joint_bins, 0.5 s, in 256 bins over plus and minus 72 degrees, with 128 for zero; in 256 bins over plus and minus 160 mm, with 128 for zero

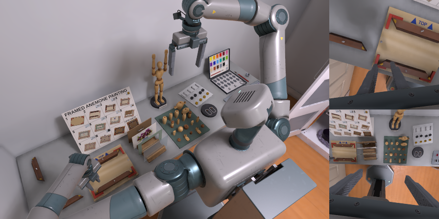R joints 138 18 -93 94 -43 98 -101, 442 -21 600, 0 0 -100, 0 -100 0, 128. L joints 63 95 -87 128 76 -70 68, 346 513 98, 0 0 -100, 54 -84 0, 38. Torso joints 694. Base. Camera -119 407 1132, 55 -34 -76, -47 -88 5

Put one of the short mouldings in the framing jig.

128 128 128 128 128 128 128 255 126 131 130 120 133 131 79 76 128 128 128 128
